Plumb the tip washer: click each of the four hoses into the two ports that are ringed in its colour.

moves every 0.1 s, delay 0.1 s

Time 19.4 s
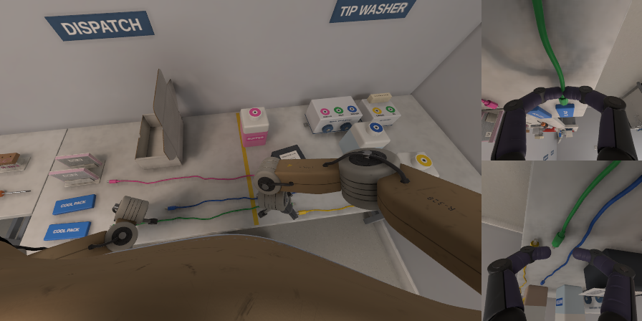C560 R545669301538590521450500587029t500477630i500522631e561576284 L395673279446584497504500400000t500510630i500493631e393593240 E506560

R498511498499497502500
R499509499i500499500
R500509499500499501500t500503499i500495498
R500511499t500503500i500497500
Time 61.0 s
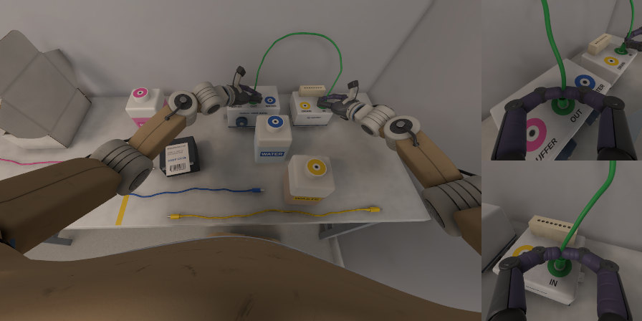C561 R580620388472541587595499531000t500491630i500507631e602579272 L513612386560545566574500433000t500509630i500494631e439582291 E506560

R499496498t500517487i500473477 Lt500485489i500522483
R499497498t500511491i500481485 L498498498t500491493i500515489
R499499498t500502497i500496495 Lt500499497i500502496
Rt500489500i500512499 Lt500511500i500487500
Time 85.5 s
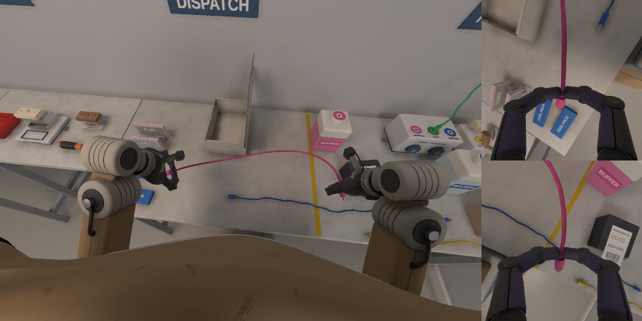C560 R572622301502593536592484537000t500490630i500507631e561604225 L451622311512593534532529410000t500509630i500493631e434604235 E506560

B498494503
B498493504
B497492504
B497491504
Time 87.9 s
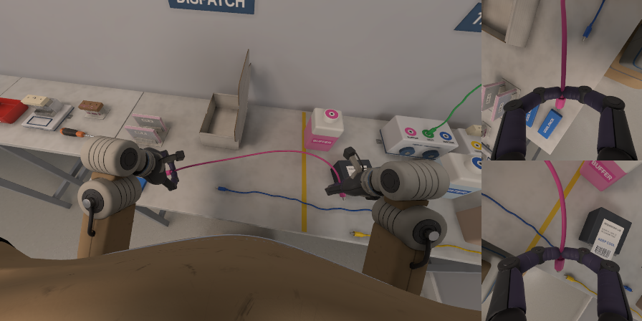C560 R572622301502593536592484537000t500490630i500507631e561604225 L451622310512593534532529410000t500509630i500493631e434604235 E506560

B499494500
B499492500
B499492500
B498491500
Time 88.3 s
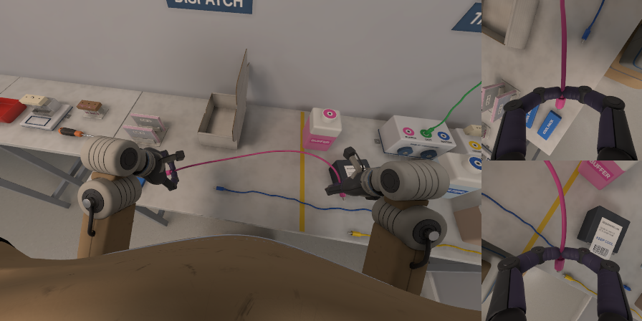C560 R572622301502593536592484537000t500490630i500507631e562604224 L451622310512593534532529410000t500509630i500493631e434604235 E506560

B498490500
B498489500
B499490500
B499490500
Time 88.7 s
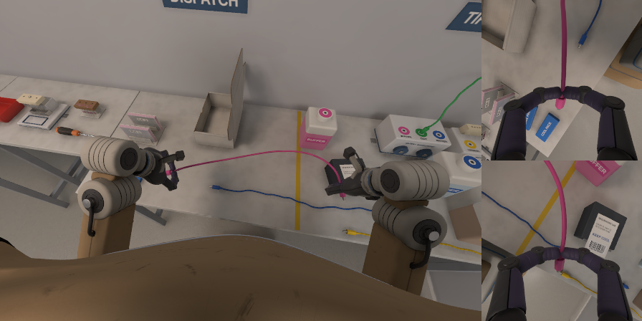C560 R572622301502593536592484537000t500490630i500507631e561604225 L451622310512593534532529410000t500509630i500493631e434604235 E506560

B499490500
B498490500
B498491500
B499492500
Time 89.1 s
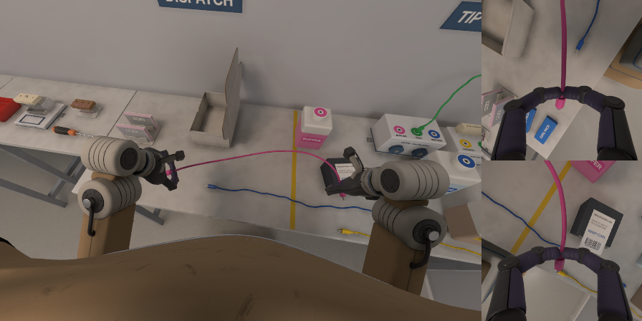C560 R572622301502593536592484537000t500490630i500507631e561604224 L451622310512593534532529410000t500509630i500493631e434604235 E506560

B499494500
B499495500
B499497500
B500498500
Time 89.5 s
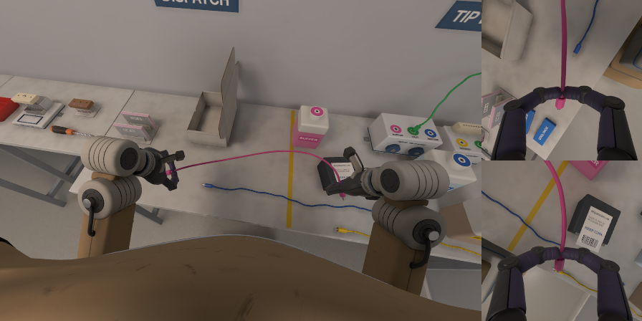C560 R572622301502593536592484537000t500490630i500507631e561604225 L451622311512593534532529410000t500509630i500493631e434604235 E506560

hold
B500497500
B499494500
B499492500
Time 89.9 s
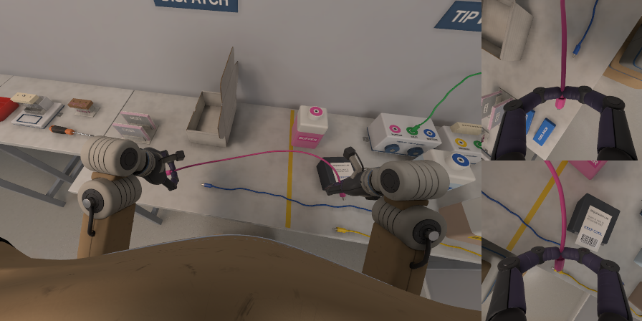C560 R572622301502593536592484537000t500490630i500507631e562604224 L451622310512593534532529410000t500509630i500493631e435604235 E506560

B499492500
B499495500
B499496500
B500488496
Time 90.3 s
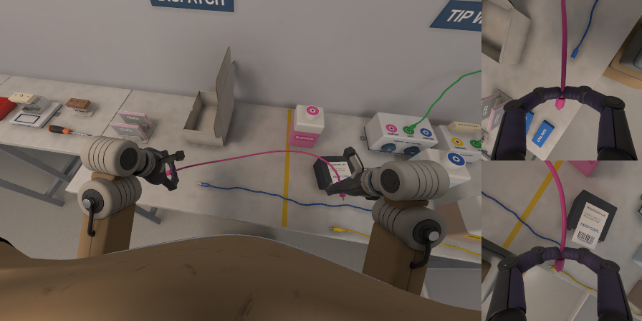C560 R572622301502593536592484537000t500490630i500507631e561604225 L451622310512593534532529410000t500509630i500493631e433604235 E506560

B501474490
L504498499500500500500 B502461484
B502456482
B502461485
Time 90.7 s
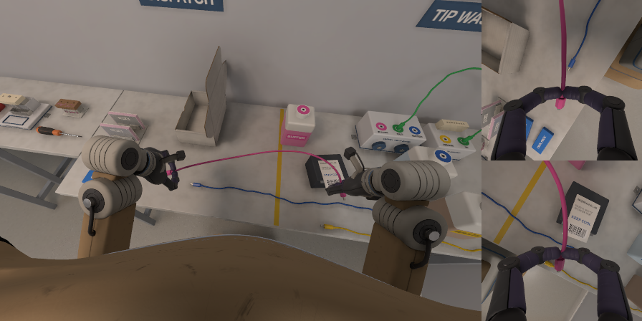C560 R574622301503593536591483537000t500490630i500507631e563604224 L453622311512593534532528410000t500509630i500493631e436604235 E506560

B501475490
B501488494
B504485489
B508471479
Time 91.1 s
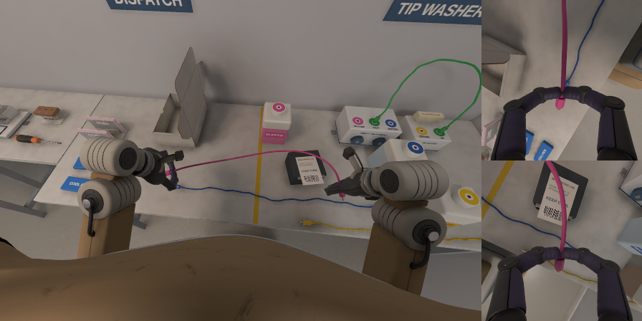C560 R571622301502593536592484537000t500490630i500507631e562604225 L450622310512593534532528410000t500509630i500493631e435604235 E506560

B510458470
B511455467
B511459470
B508471479
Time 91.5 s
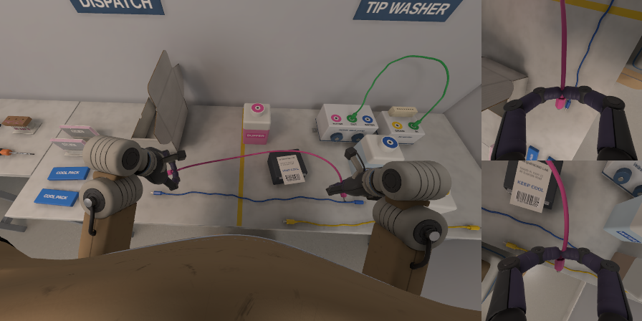C560 R573622301502593536592484537000t500490630i500507631e561604224 L452622311512593534532528410000t500509630i500493631e434604235 E506560

hold
hold
hold
hold
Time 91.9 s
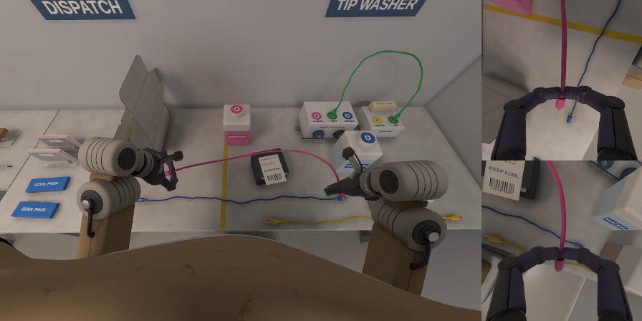C560 R572622301502593536591483537000t500490630i500507631e561604224 L450622310512593534532528410000t500509630i500493631e434604234 E506560

hold
hold
hold
hold
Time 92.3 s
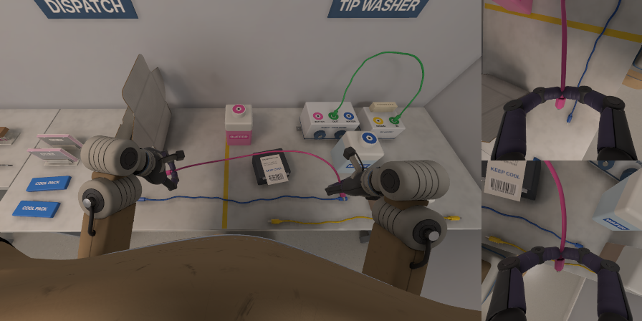C560 R572622301502593536592484537000t500490630i500507631e561604224 L451622311512593534532528410000t500509630i500493631e434604235 E506560

hold
hold
R501499501 L501498500
R502497510502501499500 L506496507501498500500
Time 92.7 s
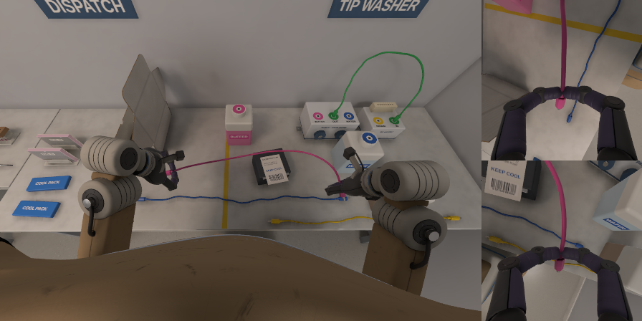C560 R572622301502593536592484537000t500490630i500507631e561604224 L451622310512593534532528410000t500509630i500493631e434604235 E506560

R505496522504503498500 L511494516503495500500
R508494536506504497500 L518491527505491499500
R510493545508505497500 L523489534507489498500
R510492549509506497500t500509494i500484490 L527488539509487496500t500490494i500515490
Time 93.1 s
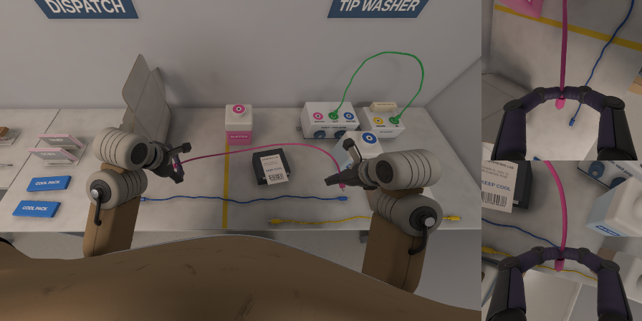C560 R574621310506592540592480533000t500490630i500507631e566604231 L455620317510592538539532413000t500509630i500493631e433604242 E506560

R510492548510506499500t500511493i500482488 L527488539510487494500t500488492i500518487
R509492546511505501500t500513491i500479485 L529488540512488492500t500487491i500521485
R508493544511503502500t500515490i500477482 L529490540512490491500t500485489i500523482
R506494542511502503500t500516489i500475480 L529491540512492489500t500484488i500525480
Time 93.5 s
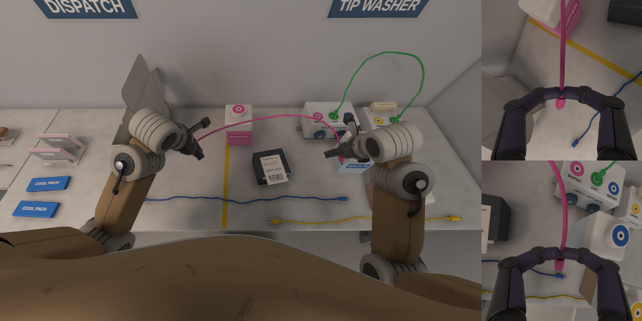C560 R578619331512585551594474522000t500491630i500507631e576602244 L467616335507585552556540427000t500509630i500493631e428602258 E506560

R504496541512502504500t500518487i500473477 L529491539511493487500t500482486i500527477
R502497541513501506500 L530491540511495485500
R501498540513499507500 L531492540510497484500
R500499538513498507500e502495513 L530492539509500483500
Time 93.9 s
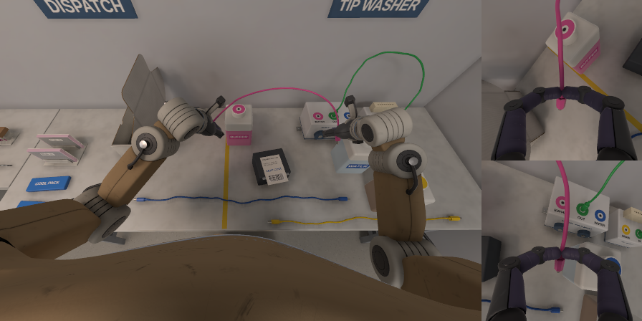C560 R580617350508577563596477515000t500491630i500507631e581600251 L479612352514574565570540440000t500508630i500493631e425596273 E506560

R499501537514498507500e505495511 L528492538507502483500
R499503535515498507500 L525493535506505483500e525498504
R498503533515498506500 L522494531504506482500e523496505
R498504530515498506500 L518496526502508482500
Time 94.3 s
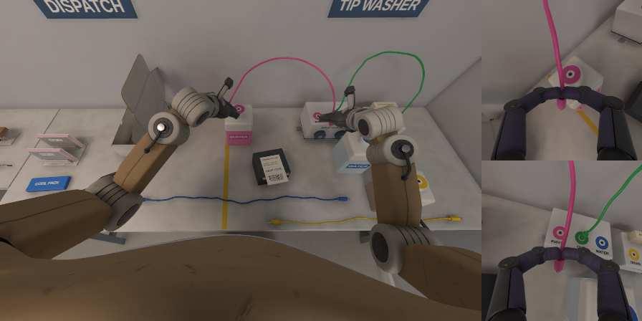C560 R580618366499565576598484514000t500491630i500507631e582597256 L491610369531563572577528443000t500508630i500493631e433594277 E506560

R498505525514498506500 L513497520501508483500
R499505521514498505500 L510498515500509483500
R500504518513498505500 L506499509499509484500t500483488i500526480
R501504514512498505500 L503498504498509483500t500486490i500522484
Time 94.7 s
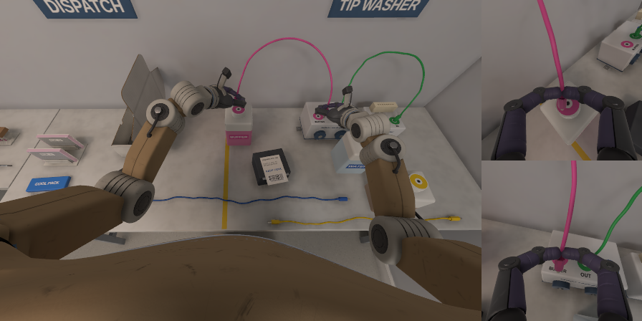C560 R579620378492548587598490514000t500491629i500507631e581596259 L498609379553551568575510434000t500508630i500493631e439592280 E506560

R501503511511498505500 L500497500497509484500t500489493i500517489
R502502508509499504500t500516488i500474479 L499497497497508486500t500491494i500514491
R502502505507499503500t500513491i500478484 L498496496498506488500i500516490
R502500503505499502500t500509494i500483489 L497497496498504491500i500514491
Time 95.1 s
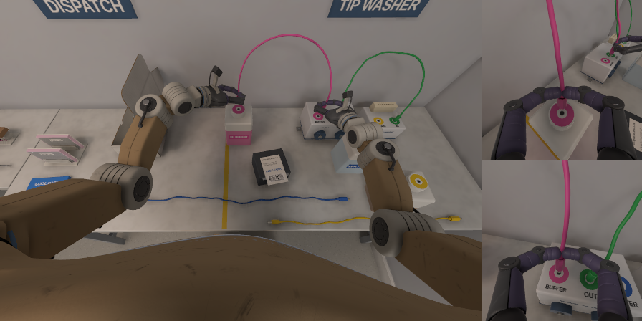C560 R580622384487534593599495516000t500491629i500507631e582594262 L500608379571540558566491426000t500509630i500493631e438588284 E506560

R501499501503500502500t500508495i500485491 L498497496499502494500
R500499499 L498498497500501497500
L499498498
hold
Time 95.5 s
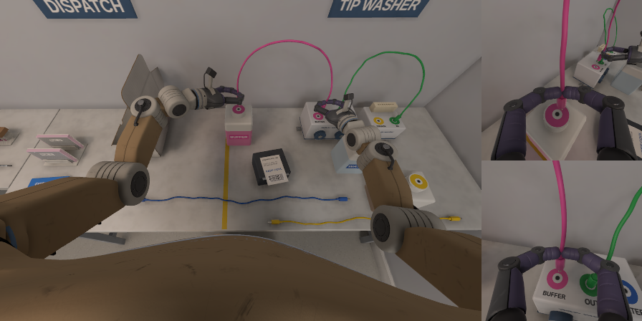C560 R580622386486528595599497516000t500491630i500507631e582594263 L499607378577533555562484423000t500509630i500493631e436588285 E506560

hold
hold
R498507498 L498506500
R497514497 L497513502
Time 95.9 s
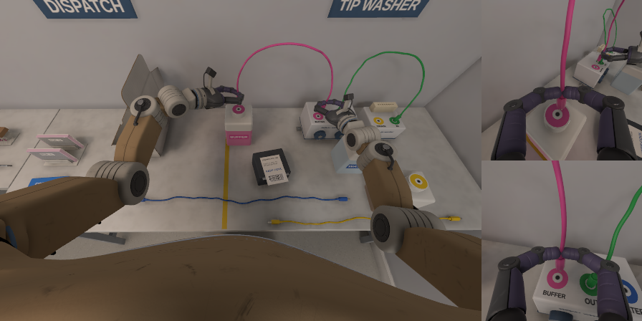C560 R580623385486529595599497516000t500491630i500507631e582594263 L499607378577533555562484423000t500509630i500493631e436588285 E506560

R498514497 L497514501
R499508498 L499508499
R500505498 L500505497
R500503499 L500504497
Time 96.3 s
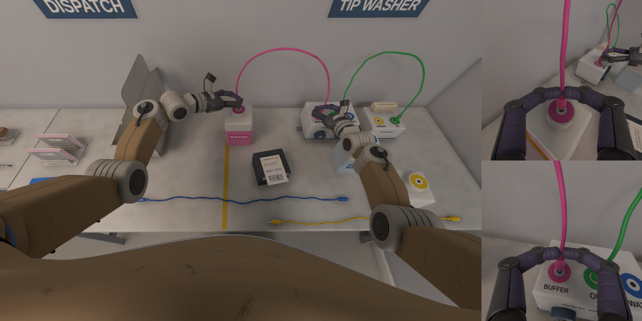C560 R580628385486528595599497516000t500491630i500507631e582593264 L499612379577533555562484423000t500509630i500493631e436587286 E506560

R500502499 L500503497503502503500
R500503499500500501500 L501503497507503506500
R500503499500500502500t500510494i500484489 L501503497509504507500t500489493i500517489
R501505499499501502500t500511493i500481487 L501504497509504506500t500487491i500520486
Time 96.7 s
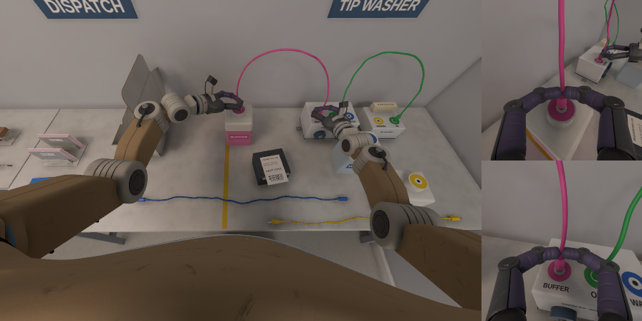C560 R580630385486528595599497516000t500491630i500507631e582593266 L499614379577533555561490421000t500509630i500493631e435587286 E506560

R501508498499501502500t500513491i500479484 L500508498t500486490i500522484
R500512498t500515490i500477482 L498512498502501502500t500484488i500524481
R500516497t500516488i500474479 L498514498t500483487i500526479
R500518496t500518487i500472477 L498517498t500482486i500527477
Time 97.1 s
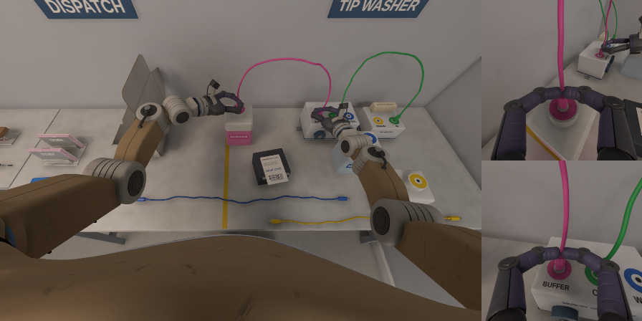C560 R580631386486527595599500515000t500491629i500507631e582592268 L499616379577533555558500419000t500508630i500493631e435587287 E506560

R500518496 L498518498i500527478
R500519497t500517488 L499516499
hold
R500515496
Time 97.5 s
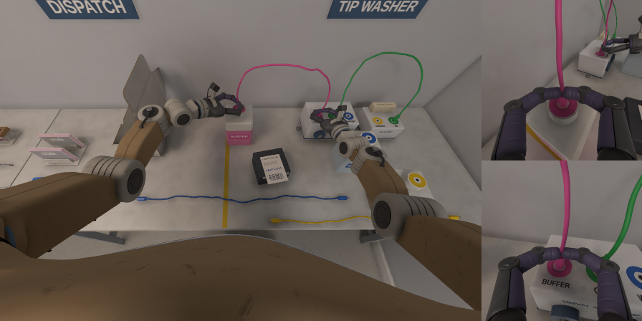C560 R581633387486526595599500515000t500491629i500507630e583590271 L499617380577532555558501419000t500508629i500493630e435587289 E506560

hold
hold
hold
R500508497 L499509499
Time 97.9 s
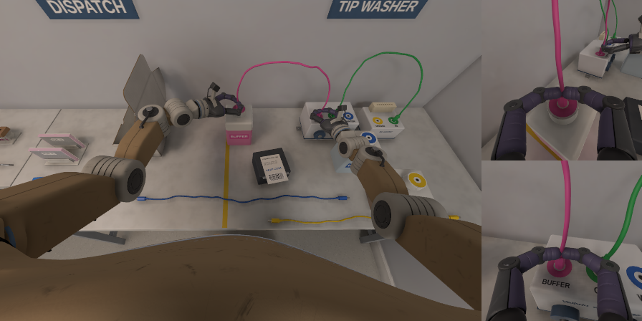C560 R581633387486526595599500515000t500491629i500507630e583590271 L499617380577532555558501419000t500508629i500493630e435587289 E506560

R500502498 L500503500
R499497499 L500497500
R499494499 L500494499
R500494498 L500494498
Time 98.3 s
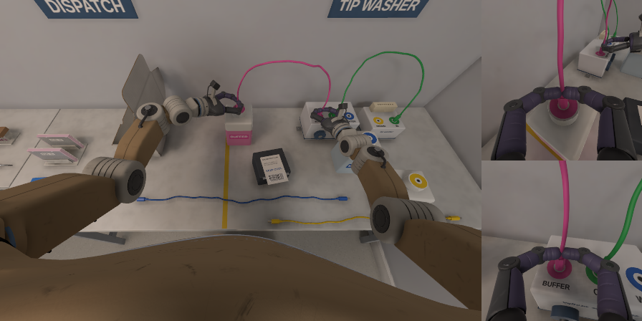C560 R580632386486529595599500515000t500491629i500507631e582591268 L499616379577534555558500419000t500508630i500493630e435587287 E506560

hold
Rt500515490i500476482 Lt500483488i500526480
Rt500511493i500481487 Lt500483487i500526479
Rt500513492i500479485 Lt500482486i500527477
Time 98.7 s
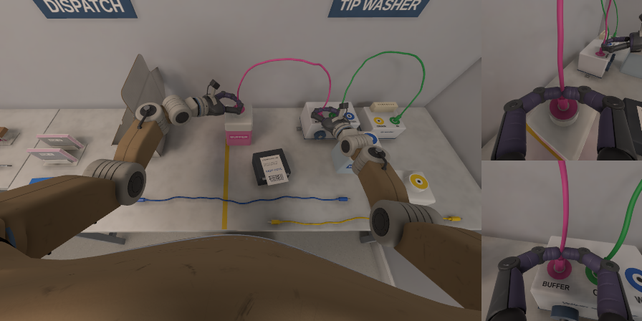C561 R580631385486529595599500515000t500491630i500507631e582592265 L499616378577534555558500419000t500508630i500493631e435588285 E506560

Rt500515490i500477482
R499497498t500515489i500476481 L499497498i500527478
R499498498t500510493i500483487 L499498498t500488491i500520485
R500499499t500502497i500495495 L499499499t500497496i500507494
Rt500490500i500511499 Lt500511500i500489499
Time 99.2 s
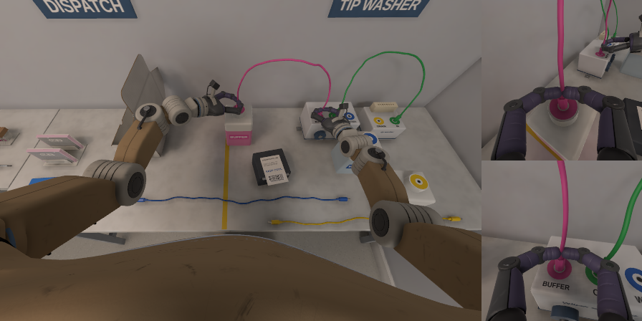C561 R580632385486528595599500515000t500490630i500507631e582592266 L499616378577533555558500419000t500509630i500493631e434588285 E506560

Rt500488500i500514499 Lt500513500i500486500
Rt500488501i500515500 Lt500513500i500485500
Rt500495501i500507501 Lt500505500i500492501
Rt500500501 L500500498t500500501i500498500
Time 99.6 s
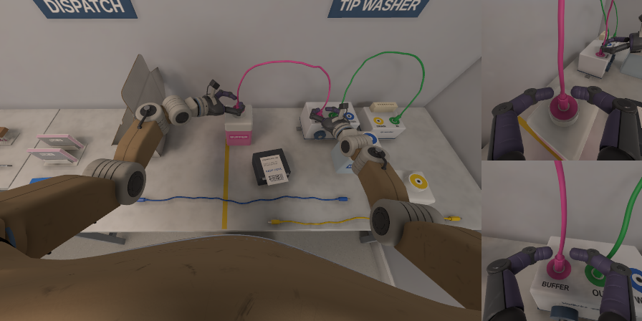C560 R580632385486528595599500515025t500478630i500520630e582592266 L499616379577533555558500419025t500522630i500480630e434587286 E506560

Rt500502500i500499500 Lt500498500i500501500
R499498498i500499500
Lt500499500
hold
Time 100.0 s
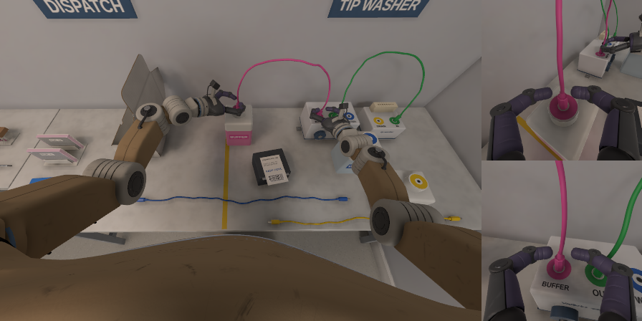C560 R580632385486528595599500515024t500480630i500520630e582592266 L499616378577533555558500419023t500520630i500480630e435587286 E506560

hold
hold
hold
L499498498
R499497498 L499497498
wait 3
R500496490t500498500i500502500 L493496494t500503500i500498501
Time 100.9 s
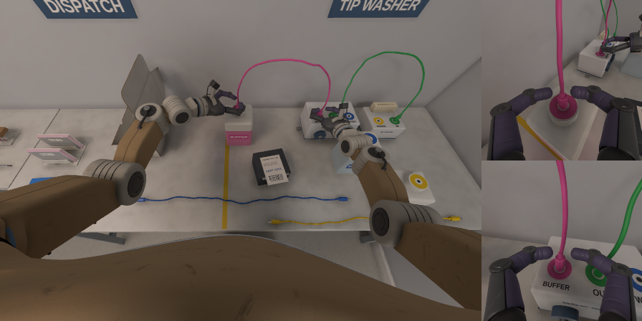C560 R580631385486528595599500515024t500480630i500520630e582592266 L499616378577534555558500419023t500520630i500480630e434588286 E506560

R502493481500499499500 L485493488
R503492473499498497500t500498500 L477494482500501503500t500502500i500498500
R503492470496497493500 L472499479501502507500
R501495471491495487500 L469511478501503515500
